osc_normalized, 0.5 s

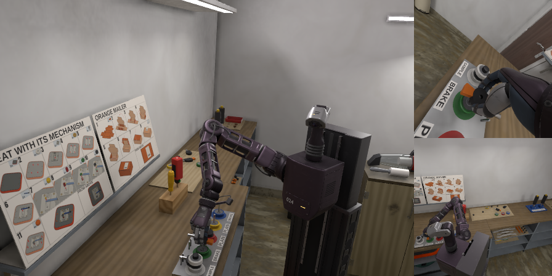R 470 -150 81, 0 0 -100, 90 44 0, 32, tips 13 16 104, 20 60 105, 5 62 105, -9 36 47, -18 35 43. Base. Camera 1121 630 817, -61 -73 -32, -78 63 4

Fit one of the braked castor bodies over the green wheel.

[-0.002, 0.005, -0.150, 0.000, 0.000, 0.000, 0.58, -0.012, -0.029, 0.010, 0.003, 0.019, 0.006, -0.002, 0.021, 0.010, 0.000, 0.000, 0.000, 0.000, 0.000, 0.000, 0.000, 0.000, 0.000]
